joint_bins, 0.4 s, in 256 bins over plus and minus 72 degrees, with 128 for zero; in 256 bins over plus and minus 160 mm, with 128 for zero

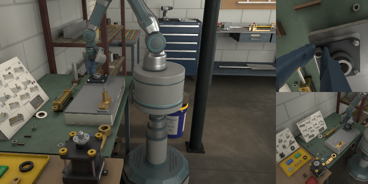R joints -10 23 129 0 28 -52, 430 73 929, -1 0 -100, -89 46 1, 18. Torso joints 207. Base. Camera -32 1458 1441, 11 -91 -41, -99 -12 0

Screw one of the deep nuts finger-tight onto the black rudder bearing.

127 129 126 127 129 220 0 128 128 128 128
